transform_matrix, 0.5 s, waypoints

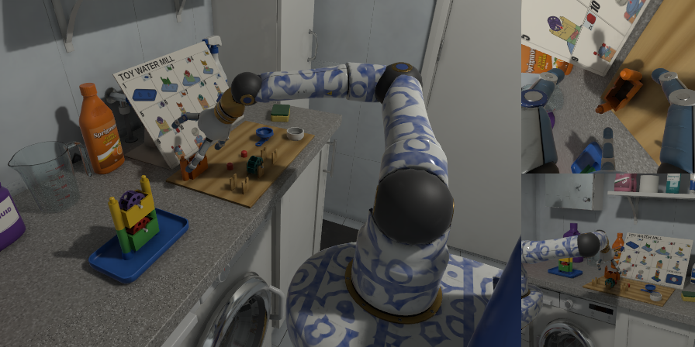R 613 -230 95, 68 -3 -74, -73 4 -68, 136, tips 0 -76 147, 66 38 146, -66 38 146. Base. Camera 74 485 559, 37 -76 -54, -91 -42 -2
matrix: -0.049 -0.734 0.677 0.613 -0.999 0.038 -0.031 -0.230 -0.002 -0.678 -0.735 0.095; gripper: 0.136; thumb: 0.000 -0.076 0.147; index: 0.066 0.038 0.146; middle: -0.066 0.038 0.146
base: 0.000 0.000 0.000

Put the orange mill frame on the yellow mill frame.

matrix: -0.049 -0.728 0.683 0.646 -0.999 0.035 -0.035 -0.233 0.002 -0.684 -0.729 0.060; gripper: 0.137
